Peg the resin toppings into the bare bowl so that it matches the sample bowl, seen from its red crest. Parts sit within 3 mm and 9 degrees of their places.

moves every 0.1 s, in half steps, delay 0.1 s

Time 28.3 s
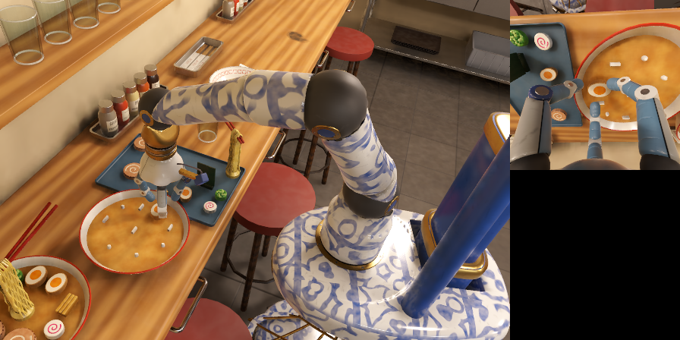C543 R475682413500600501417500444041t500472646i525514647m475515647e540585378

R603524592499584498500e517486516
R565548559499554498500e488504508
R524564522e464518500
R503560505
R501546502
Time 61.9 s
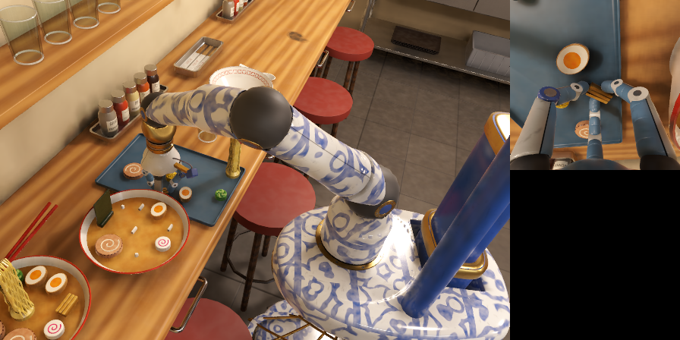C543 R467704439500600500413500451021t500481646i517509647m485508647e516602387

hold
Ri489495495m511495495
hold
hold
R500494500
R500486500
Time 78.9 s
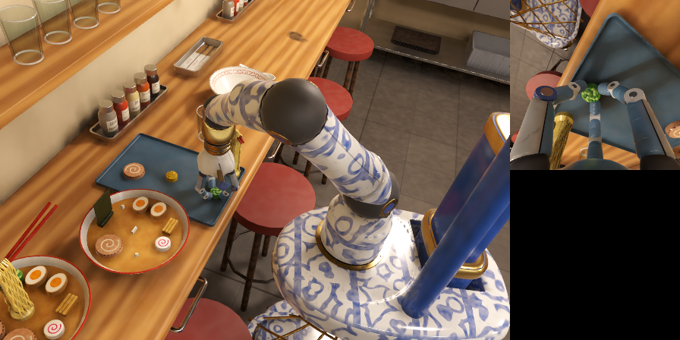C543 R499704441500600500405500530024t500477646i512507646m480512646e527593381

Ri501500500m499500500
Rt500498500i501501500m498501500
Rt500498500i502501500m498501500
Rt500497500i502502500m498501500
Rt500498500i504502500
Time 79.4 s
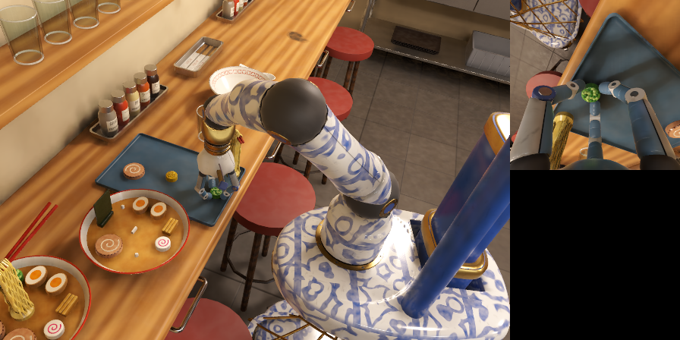C543 R499704441500600500405500530029t500474646i514508646m478513647e527593381

Rt500501500i508505500m500500499
Rm501500500
Rt500501500
R501500502
R506500508m499500500
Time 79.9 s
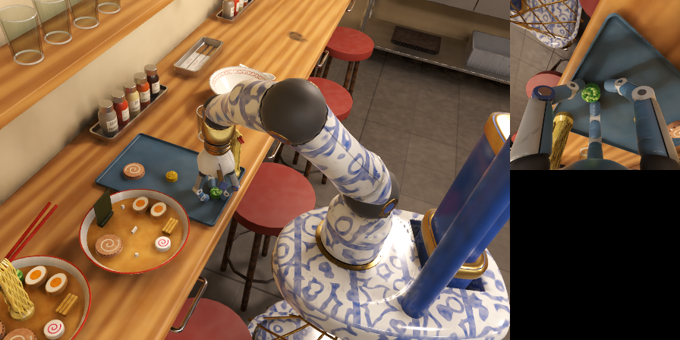C543 R499704441500600500405500530035t500474646i522513646m478513647e527593381

R507500510
hold
hold
hold
Rt500505500i496498500m504498500
hold
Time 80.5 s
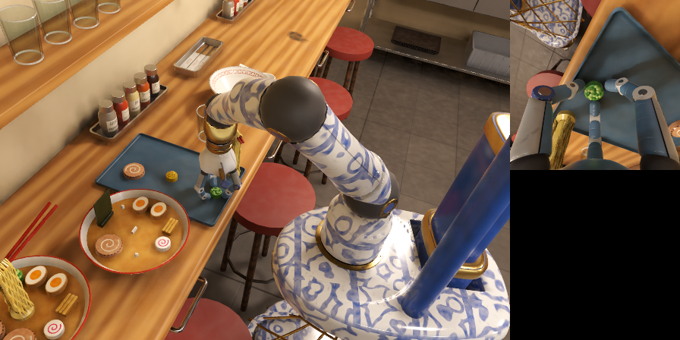C543 R500704442500600500405500530036t500474646i522513646m477513646e527593382

Ri496498500m504498500
Rt500505500i496498500m504498500
Rt500505500i500499500m502499500
Rt500502499i496498498m504498498
Rt500505497i492495496m508495496
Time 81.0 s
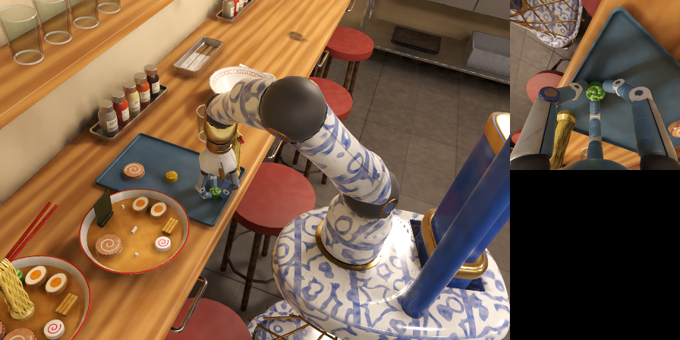C543 R500704442500600500405500530027t500480647i519511647m481512647e527593382

Rt500507496i488493494m511493494
Rm510494495
hold
Ri489495495
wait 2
R500492500
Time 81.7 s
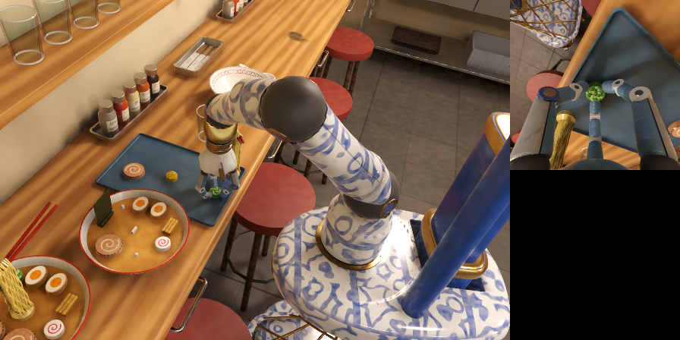C543 R500704442500600500405500530025t500480646i518510646m482510646e527593382

R497484499500498500500
R488472493500490500500
R471458483500476500500
R442438464500454500500e527486482
R419424449499434498500
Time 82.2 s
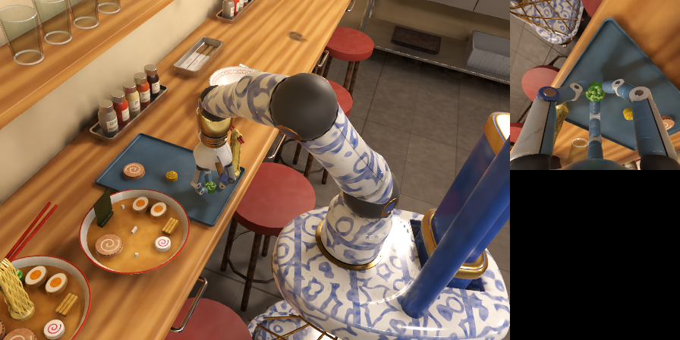C543 R495696440500600500401500517025t500480646i518510646m482510646e530591381

R403418439499420498500
R395420436499414498500e506494504
R392442435500412500500e484510504
R394472434498412501500e465522506
R398492439497416499500e455530509
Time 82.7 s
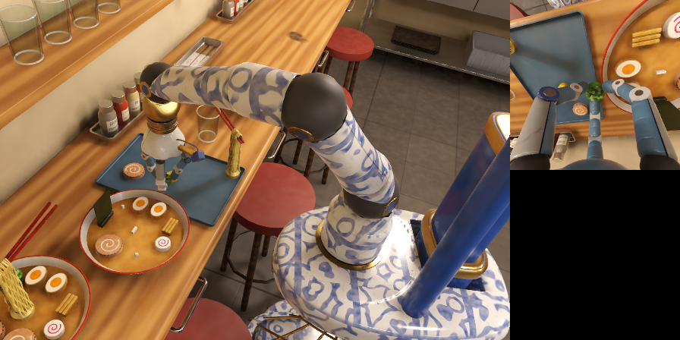C543 R469678424501600500416501445025t500480646i518510646m482510646e533589379

R408504445498424501500e452534511
R430514459496442502500e462530508
R457522472496464502500
R480522487499482503500
R494520496
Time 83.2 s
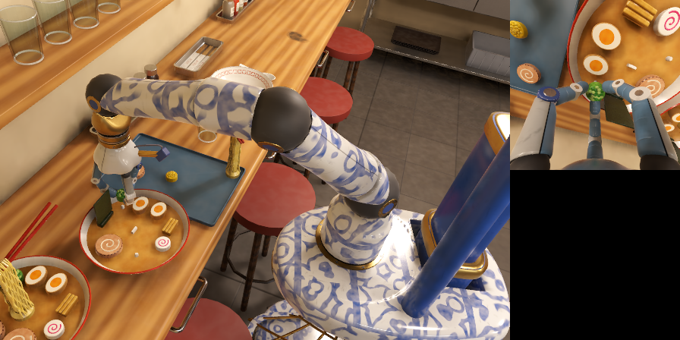C543 R451680413502600499455500411025t500480646i518510646m482510646e522597381

R500514500
R500508500
R500504500
hold
Rm510496496
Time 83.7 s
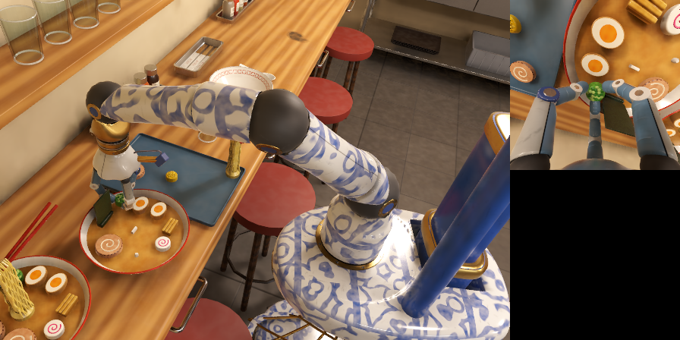C543 R450683413501600499456500410025t500480646i518510646m482510646e521598381

hold
hold
R499508503501500497500
R497516504
R499516503
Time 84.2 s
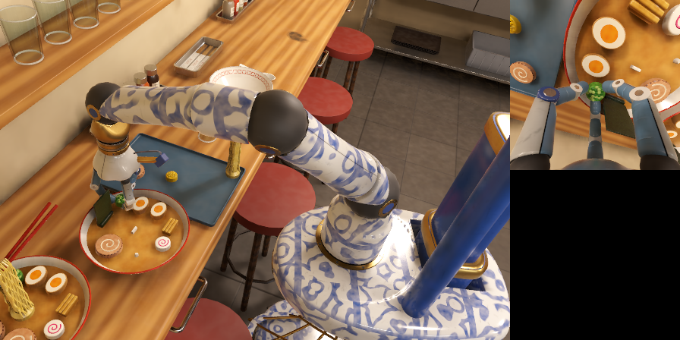C543 R450684413502600500456501410025t500481646i518510646m482511646e521599381

R500510500
R500510500
R500510500
R500506500
hold
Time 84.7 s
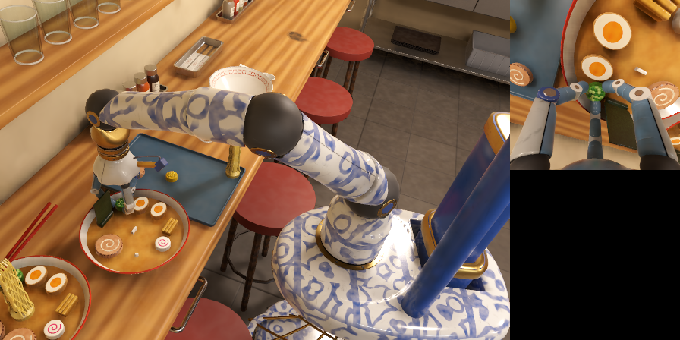C543 R450687413502600500456501410025t500481646i518510646m482511646e519600381

hold
R500502500t500505498i492496497m507496497
R502504499t500502499i497499499m502499499
R502504499t500499500i501500500m499500500
Rt500499500i501501500m499501500
R500500500t500498500i502501500m499501500
R500498500t500498500i502501500m498501500
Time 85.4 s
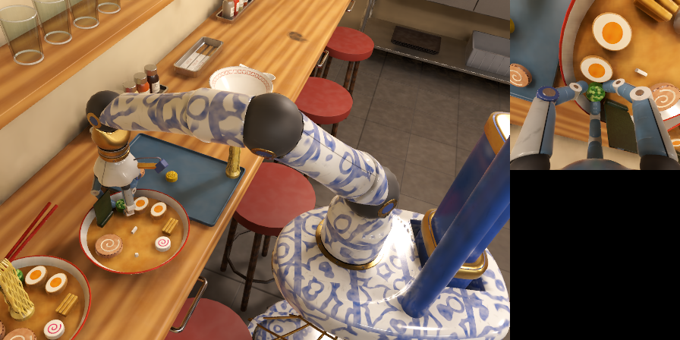C543 R450688413502600500456501410028t500479646i519511646m480512646e519600381

R500492500t500497500i502501500m498501500
R500484504t500497500
R499472516500502500500i501501500
R496462533500508500500t500498500i501501500
R494458563500516500500m499500500
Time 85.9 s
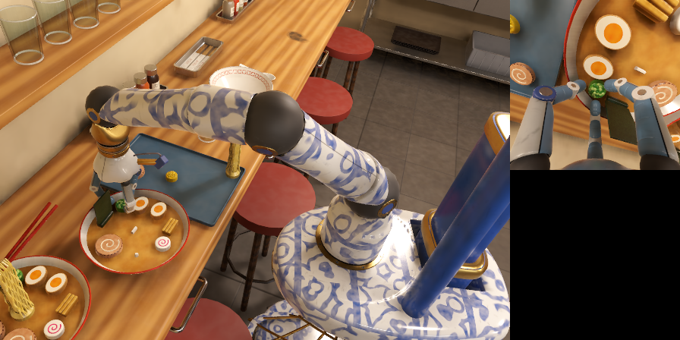C543 R450685414502600500456501410033t500475646i521512646m479513646e520599382

R491464594500522500500e478510542
R489498613500526500500e464526549
R489536617501526502500e457538557
R491566616501526502500e454546561
R492578605501524502500e458552559
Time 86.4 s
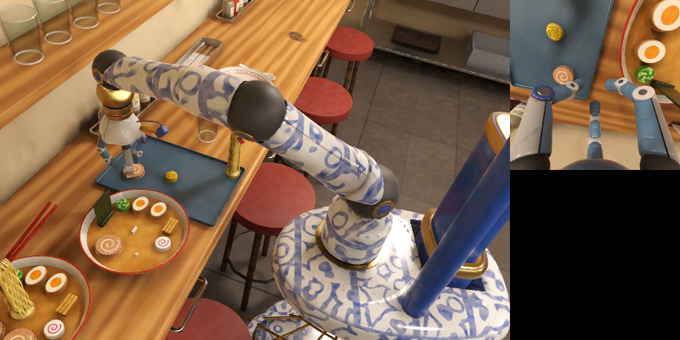C543 R448681439502600500439501421035t500474646i522513646m478513646e513604394

R493568577501518502500e469544545
R497548548501512502500e480530528
R499528521e490514512
R498514505e496506502
R500506500501500502500
